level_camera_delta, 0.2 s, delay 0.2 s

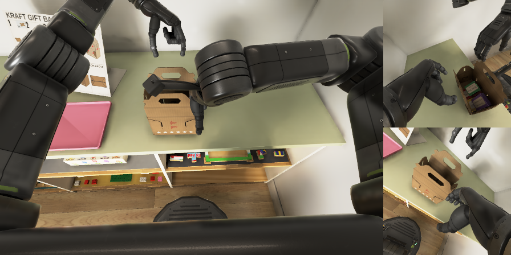R 15 370 256, -2 99 -16, -9 15 98, 70, tips 15 4 124, 21 89 125, 4 90 125, -12 90 121, -27 92 108. L -69 318 467, 2 93 -37, -100 0 -6, 44, tips 15 -6 124, 15 -87 125, 6 -43 74, -10 -40 66, -21 -39 60. Base. Head -2 57. Camera 1388, 0 85 52, 100 0 0

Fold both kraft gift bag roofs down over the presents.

R447523501525500502501t499500500i500500500m500501500r500500500 L500554496500500500480t500486500i500514500m500500500r500500499l500500500 B500500500
